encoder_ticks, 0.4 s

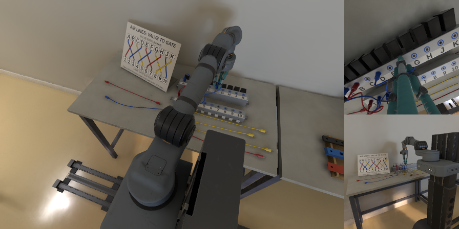R joints 97 4 70 36 -27 88 -52, -60 -662 92, -2 0 -100, -96 -27 1, 22. Torso joints 837. Base. Camera -38 100 800, 19 -54 -82, -95 -32 0
3148,2094,2847,2457,1744,3048,1461,22,837,0,0,2048

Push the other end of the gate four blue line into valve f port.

3153,2094,2850,2451,1754,3053,1448,0,837,0,0,2048
